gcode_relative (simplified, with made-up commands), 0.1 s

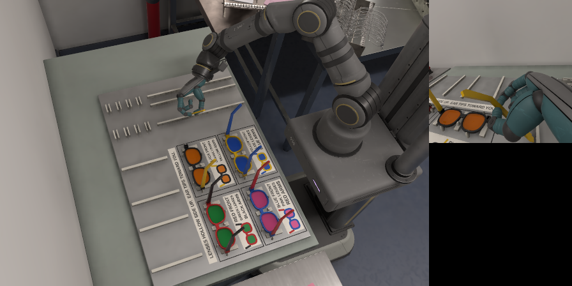R 452 -177 107, 7 80 -60, 100 -8 0, 0, tips 15 30 90, 16 46 92, 5 37 56. Base. Camera 715 460 1088, -25 -46 -85, -93 35 9

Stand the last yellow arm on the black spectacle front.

G91 G1 X6.3 Y8.6 Z5.7 A5.2 B0.3 C0.1 S0.0
